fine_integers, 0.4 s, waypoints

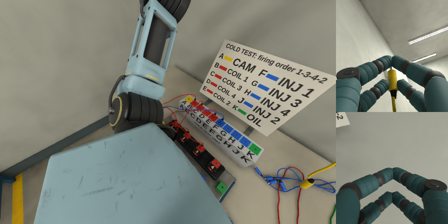R 585 -119 1270, 79 60 10, 14 -35 93, 0, tips 19 -4 129, 19 6 130, -19 5 130, -19 -5 130. L 414 106 1747, 21 -65 73, -79 -55 -27, 0, tips 19 5 130, 19 -6 130, -19 -11 131, -19 14 131. Base. Head 68 52. Camera 84 70 1415, 23 57 -79, 93 -37 0
58505,-11861,127041,11314,14907,19959,0,1857,-351,12921,1857,550,13041,-1857,458,13018,-1857,-452,13017,41395,10635,174738,6268,-6931,21522,0,1852,512,13004,1857,-569,13024,-1857,-1062,13083,-1857,1375,13133,0,0,0,11889,9091

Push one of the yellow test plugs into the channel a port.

58306,-11612,127162,11305,14898,19954,0,1857,2218,11105,1857,-3417,9657,-1857,-3364,9642,-1857,3365,9642,41125,10990,174794,6258,-6930,21533,0,1851,-470,12548,1857,913,12219,-1857,733,12220,-1857,-550,12282,-5778,8158,2118,11884,9092
